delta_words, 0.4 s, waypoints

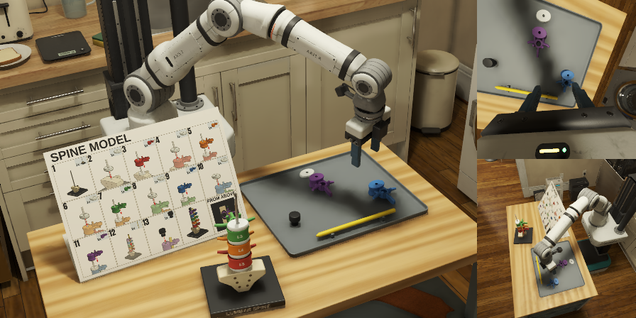R 253 905 1396, 1 98 18, 73 -13 68, 62. Base. Camera 1893, -3 54 84, 100 6 0

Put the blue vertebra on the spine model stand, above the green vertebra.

R right 43 down 76 away 41 tipaway 6 cw 24 tipleft 12 B500500500
